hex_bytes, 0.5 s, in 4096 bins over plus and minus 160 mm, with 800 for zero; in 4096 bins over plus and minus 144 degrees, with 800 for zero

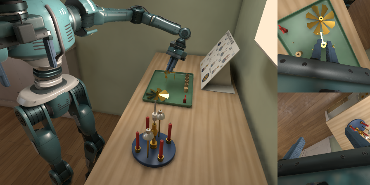R -265 194 415, 0 100 0, 56 0 83, 110. L 171 461 987, -38 89 -26, -57 -1 82, 14. Base. Camera 598, -1 53 85, 100 1 0

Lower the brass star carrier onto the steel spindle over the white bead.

800800800800800800000CBB48A7B480E7FE7E5FEC800800800
